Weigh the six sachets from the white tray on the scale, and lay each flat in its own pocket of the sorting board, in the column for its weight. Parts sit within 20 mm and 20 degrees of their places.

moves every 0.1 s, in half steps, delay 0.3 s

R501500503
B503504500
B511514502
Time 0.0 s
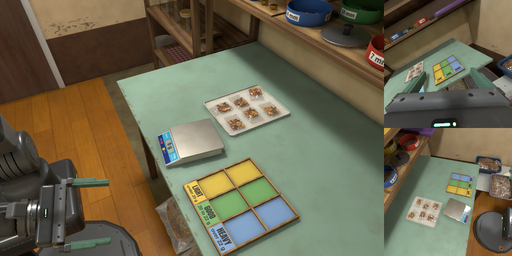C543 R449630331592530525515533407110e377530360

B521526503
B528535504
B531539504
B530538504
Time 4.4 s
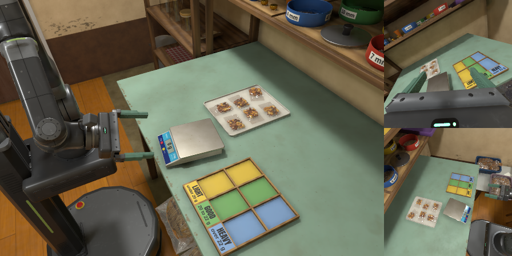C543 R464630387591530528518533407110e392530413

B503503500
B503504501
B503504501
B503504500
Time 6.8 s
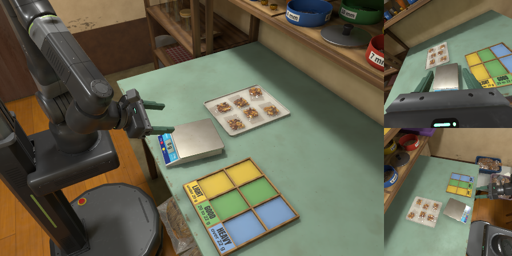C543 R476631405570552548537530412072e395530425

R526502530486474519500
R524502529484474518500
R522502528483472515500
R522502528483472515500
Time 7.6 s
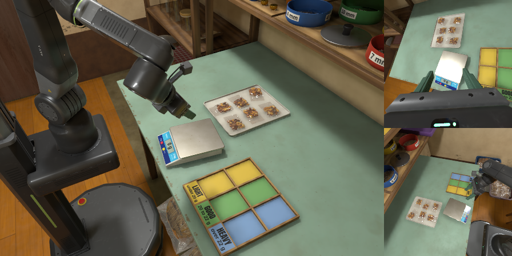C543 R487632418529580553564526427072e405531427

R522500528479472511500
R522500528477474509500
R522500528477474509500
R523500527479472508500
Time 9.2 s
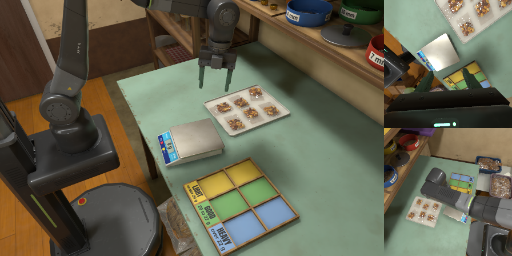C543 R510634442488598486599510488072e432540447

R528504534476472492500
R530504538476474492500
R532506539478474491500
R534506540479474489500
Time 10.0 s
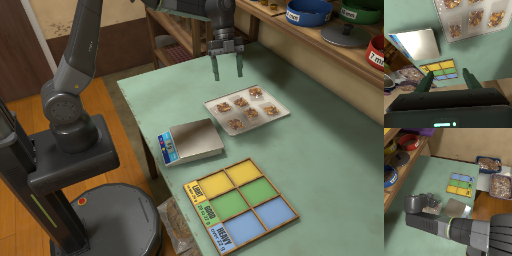C543 R525636459512587452596502526072e438546463

R516504520
hold
hold
hold
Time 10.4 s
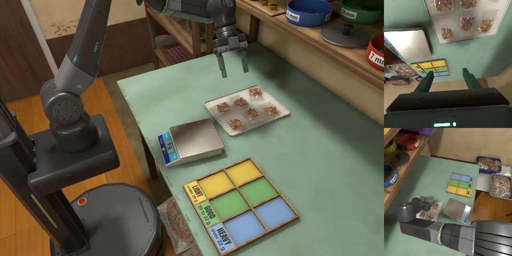C543 R531638467518583447594500533072e442551469

hold
hold
R497498498
hold
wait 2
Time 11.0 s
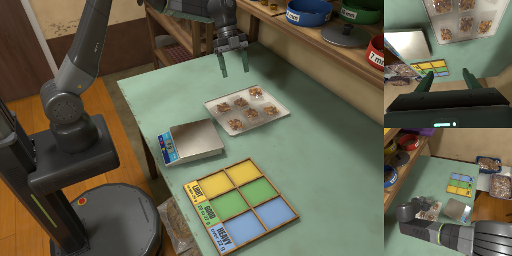C543 R531638467518583447594500533072e442551469

R498502499
R498512499e500512500
R498524499e500526500
R498536499e500536500
R498544499e502540501
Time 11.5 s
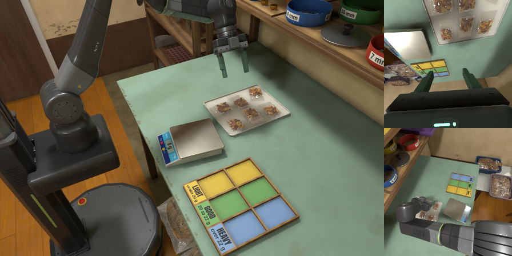C543 R531638467518583447594500533072e442551469

R498544499e502542501
R498542499e502542501
R498540499e500540500
R498536499e500538500
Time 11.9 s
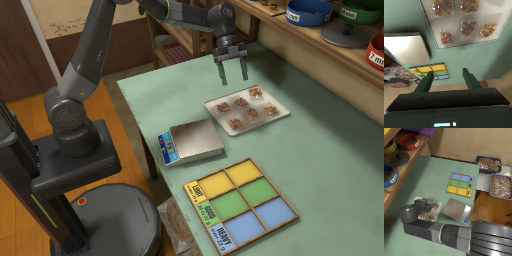C543 R531647466518583447594500533072e442558469

R498534499e500538500
R498536499e500538500
R498534499e500538500
R498534499e500538500
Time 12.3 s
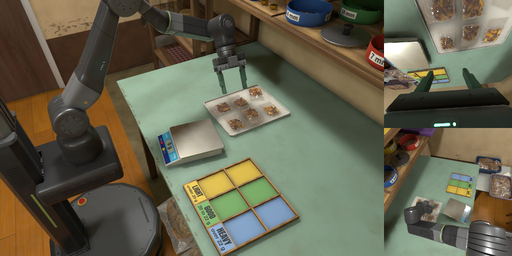C543 R531656466518583447594500533072e443567469

R498534499e500538500
R498536499e500538500
R498536499e500538500
R498536499e500538500
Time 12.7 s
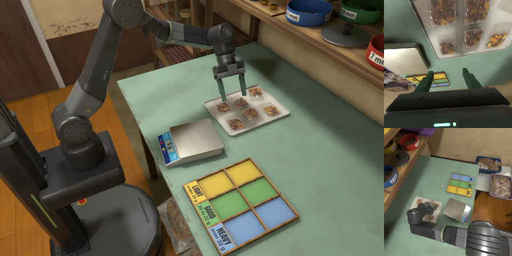C543 R531665466518583447594500533072e443575469

R500532500e498538499
R499522502e496534500
R497508501
hold
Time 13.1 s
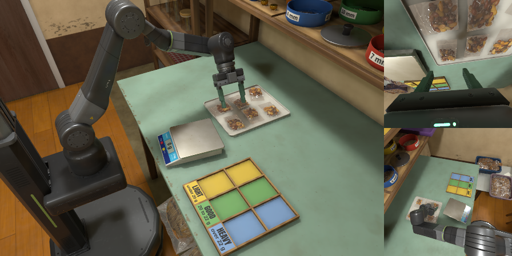C543 R531673466518583447594500533072e443584469

hold
hold
hold
R505506482
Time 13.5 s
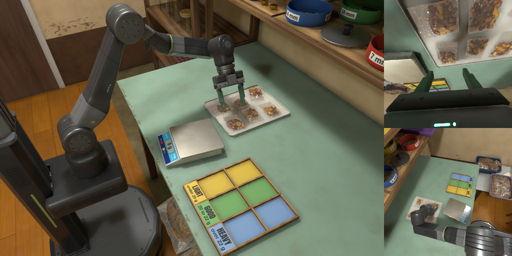C543 R531675467518583447594500533072e442588469

R512516465
R511534467
R507548478499502497500
R503550488
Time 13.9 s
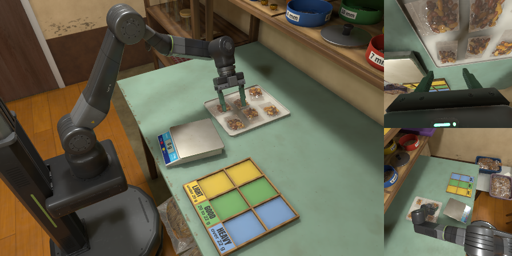C543 R532676464518583447594500533072e442588469

R500546496
R498534499
R498524499
R498512499
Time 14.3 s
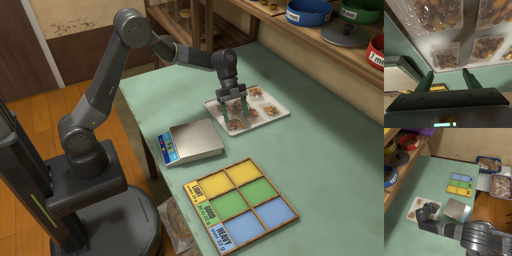C543 R534686460519583447595500532072e447591468

hold
hold
hold
hold
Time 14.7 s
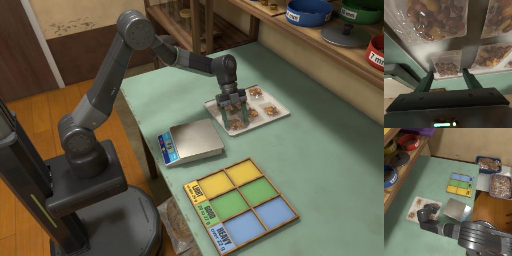C543 R534691460519583447595499532072e449593469

hold
R500498500500500500482
hold
R498500499
hold
R498486499
R498462499500496500500
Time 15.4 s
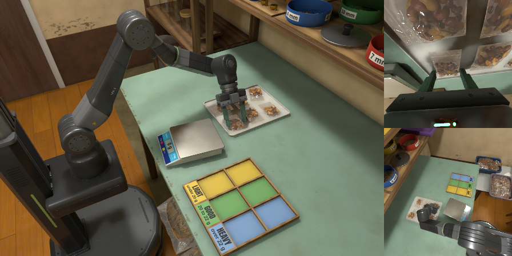C543 R534691460519583447595499532057e449593469

R494446494500486500500
R491448487500474500500
R488456481500468500500
R484466473502464501500
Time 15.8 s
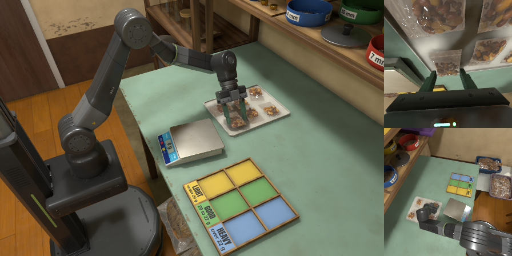C543 R534686460520583448594500535057e447592468

R483474468502462501500
R481480467500464500500
R479488470500464500500
R478492472500462500500
